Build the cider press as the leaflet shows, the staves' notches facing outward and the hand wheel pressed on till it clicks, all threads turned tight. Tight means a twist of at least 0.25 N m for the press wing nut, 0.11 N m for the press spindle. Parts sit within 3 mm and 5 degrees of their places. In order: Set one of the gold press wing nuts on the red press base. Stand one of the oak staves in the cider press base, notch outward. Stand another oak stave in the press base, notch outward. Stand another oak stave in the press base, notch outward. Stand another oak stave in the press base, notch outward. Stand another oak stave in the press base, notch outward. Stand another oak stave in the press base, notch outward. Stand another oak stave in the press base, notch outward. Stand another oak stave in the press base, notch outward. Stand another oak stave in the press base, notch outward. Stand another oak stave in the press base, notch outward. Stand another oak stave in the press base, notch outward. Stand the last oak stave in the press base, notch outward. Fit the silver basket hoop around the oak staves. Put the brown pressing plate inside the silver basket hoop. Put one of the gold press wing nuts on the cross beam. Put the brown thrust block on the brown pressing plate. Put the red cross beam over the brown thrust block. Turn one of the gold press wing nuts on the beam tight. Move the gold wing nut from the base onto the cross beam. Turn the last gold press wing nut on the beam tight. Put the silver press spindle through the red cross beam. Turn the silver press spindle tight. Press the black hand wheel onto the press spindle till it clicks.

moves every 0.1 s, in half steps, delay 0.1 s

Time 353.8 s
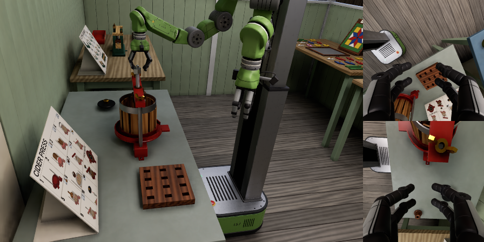C529 R449618601499600499404499472034t518475646i518525647m482524647r482475647e517581629 L554601458499600500465499406049t519533647i518468647m482467647r482533647e575564528

B543499499
B549499499
B553499499
B554499500
B553498499
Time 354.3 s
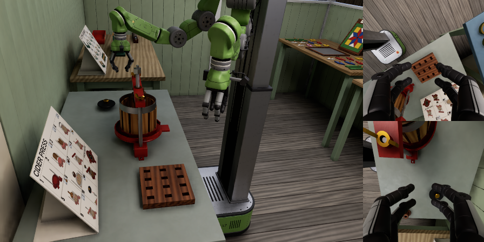C529 R424619597500600499404500473034t518475646i518525647m482524647r482475647e496581625 L529602453500600500465500406049t519533647i518468647m482467647r482533647e553564524

B550498499
R506496504 B545499499
B537499500
B528499500
B519499500
